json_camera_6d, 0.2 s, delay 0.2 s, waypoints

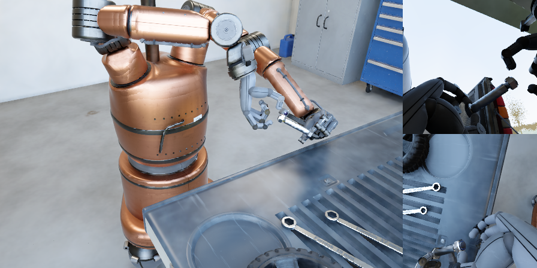R 167 -38 720, 88 48 -2, -45 83 34, 16, tips 14 19 91, 14 59 92, 5 37 62, -8 34 55. L 230 3 706, -59 51 -63, -37 53 76, 7, tips 14 -25 90, 15 -52 91, 5 -38 52, -8 -36 47. Camera 1326, -1 -85 -52
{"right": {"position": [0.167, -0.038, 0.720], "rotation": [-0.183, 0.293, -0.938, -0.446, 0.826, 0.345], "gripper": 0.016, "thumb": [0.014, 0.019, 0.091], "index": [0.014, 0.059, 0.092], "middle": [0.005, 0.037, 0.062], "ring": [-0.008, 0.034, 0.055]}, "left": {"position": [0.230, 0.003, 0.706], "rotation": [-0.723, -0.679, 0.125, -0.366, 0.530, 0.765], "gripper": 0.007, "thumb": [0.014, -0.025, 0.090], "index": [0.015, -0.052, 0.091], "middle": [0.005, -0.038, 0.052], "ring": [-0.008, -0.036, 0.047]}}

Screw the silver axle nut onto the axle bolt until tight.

{"right": {"position": [0.166, -0.036, 0.717], "rotation": [0.222, -0.443, -0.868, -0.439, 0.750, -0.495], "gripper": 0.017, "thumb": [0.014, 0.019, 0.091], "index": [0.014, 0.059, 0.092], "middle": [0.005, 0.037, 0.061], "ring": [-0.008, 0.034, 0.055]}, "left": {"position": [0.231, 0.003, 0.705], "rotation": [-0.723, -0.680, 0.124, -0.367, 0.530, 0.765], "gripper": 0.000, "thumb": [0.016, -0.034, 0.087], "index": [0.017, -0.044, 0.087], "middle": [0.005, -0.038, 0.052], "ring": [-0.008, -0.035, 0.048]}}
